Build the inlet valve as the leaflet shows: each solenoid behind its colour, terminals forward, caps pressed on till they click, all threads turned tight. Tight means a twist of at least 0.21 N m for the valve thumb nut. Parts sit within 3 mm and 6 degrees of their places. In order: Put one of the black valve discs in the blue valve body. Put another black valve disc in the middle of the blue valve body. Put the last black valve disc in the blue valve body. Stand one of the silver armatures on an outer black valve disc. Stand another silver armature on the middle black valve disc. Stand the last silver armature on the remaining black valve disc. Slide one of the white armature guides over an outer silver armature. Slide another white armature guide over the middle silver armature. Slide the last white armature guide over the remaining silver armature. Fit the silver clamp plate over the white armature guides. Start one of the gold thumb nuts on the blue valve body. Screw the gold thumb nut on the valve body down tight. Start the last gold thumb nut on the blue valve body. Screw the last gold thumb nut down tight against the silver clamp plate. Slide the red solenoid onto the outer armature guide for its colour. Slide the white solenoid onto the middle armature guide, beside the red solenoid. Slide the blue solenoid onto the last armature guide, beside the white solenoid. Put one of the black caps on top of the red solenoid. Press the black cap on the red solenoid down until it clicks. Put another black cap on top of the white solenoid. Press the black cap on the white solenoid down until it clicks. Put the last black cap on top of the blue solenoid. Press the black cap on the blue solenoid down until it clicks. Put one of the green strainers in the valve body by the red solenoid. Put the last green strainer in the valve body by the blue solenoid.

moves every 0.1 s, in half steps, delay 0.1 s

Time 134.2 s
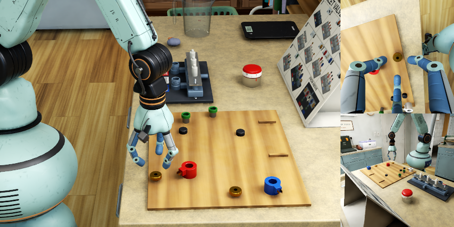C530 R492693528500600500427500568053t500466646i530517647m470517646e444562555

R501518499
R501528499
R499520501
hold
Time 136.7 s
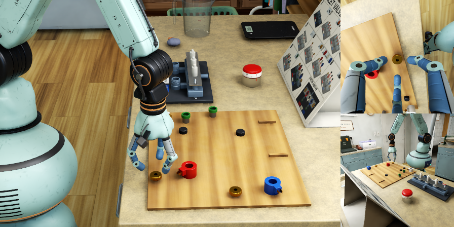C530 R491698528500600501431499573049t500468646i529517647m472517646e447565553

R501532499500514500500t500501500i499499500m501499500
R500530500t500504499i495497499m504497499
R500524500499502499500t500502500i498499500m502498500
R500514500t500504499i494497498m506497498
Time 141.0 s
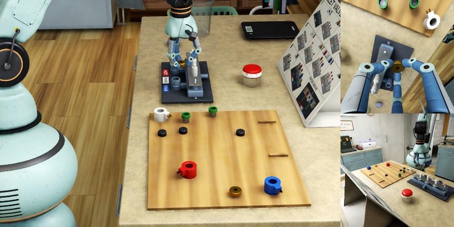C530 R510679636500600499401501512023t500481646i517510646m483510646e443570600

R523486627503472500500
R523486624503474500500
R523488624501476499500
R521494623501482499500
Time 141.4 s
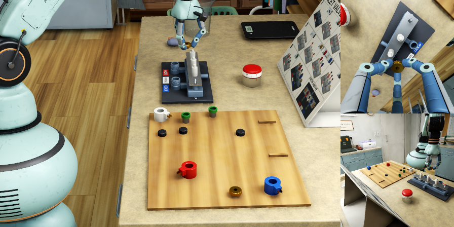C530 R514676664500600499400500492023t500481646i517510646m483510646e449582612

R521504617503488500500
R517526590
R511546565
R507548533
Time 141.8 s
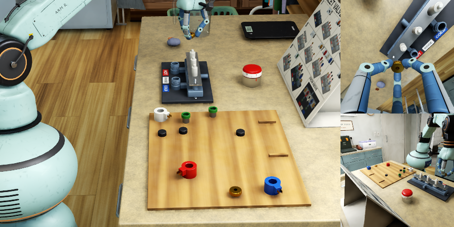C530 R518679686500600499401500484023t500481646i517510646m483510646e455604625

R503542511
R501524501
hold
hold
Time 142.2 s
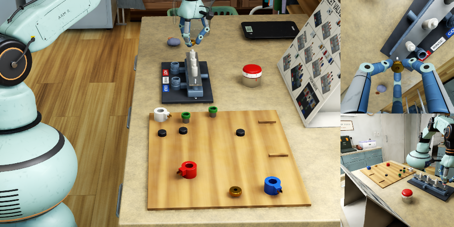C530 R518687689500600500401500485023t500481646i517510646m483510646e457612628

hold
Rm515490491
hold
hold
R501510499
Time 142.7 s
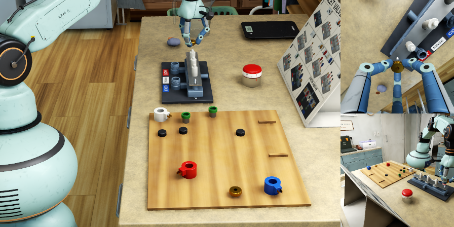C530 R518686689500600500401500485023t500481646i517510646m483510646e457612628

R503520500
R501526499
R500526500
R500520500
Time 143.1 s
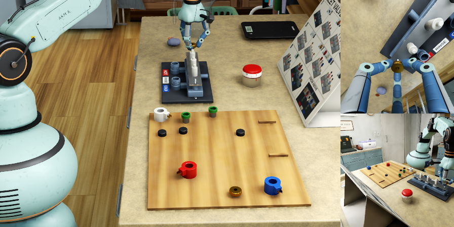C530 R519690689500600500401500485023t500481646i518510646m483510646e458613629

R500514500
R501510499
Rt500508496i489494494m511493495
Rt500509496i488493494m512492494
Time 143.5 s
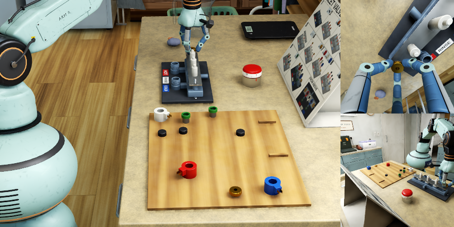C530 R519694689500600500401500485023t500481646i517510646m482510646e458614629

Rt500510496i486492493m514491493
R501500499500506500500t500512495i484491492m516489492
R501500499500546500500
R501500499500590500500
R501500499500610500500m516489491
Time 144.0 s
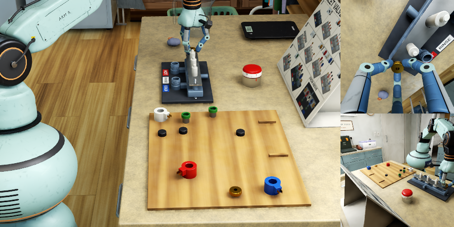C530 R519694689500600500400500499023t500481646i517510646m482510646e458614629

R503500500500614500500
R503500500501612501500
R503500500501614501500
R503500500500614500500
